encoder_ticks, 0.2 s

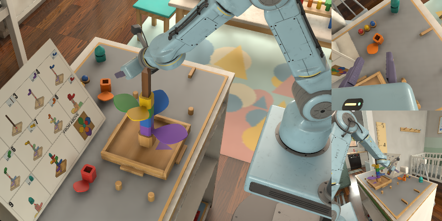R joints -25 23 -10 119 -99 28 -65, 598 73 145, 68 -28 -68, -36 -93 2, 55. Torso joints 466. Base. Camera 116 1039 1036, 25 -66 -71, -93 -37 1
1758,2314,1931,3397,920,2363,1304,55,466,0,0,2048

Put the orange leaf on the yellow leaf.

1792,2392,1937,3320,959,2326,1282,55,466,0,0,2048
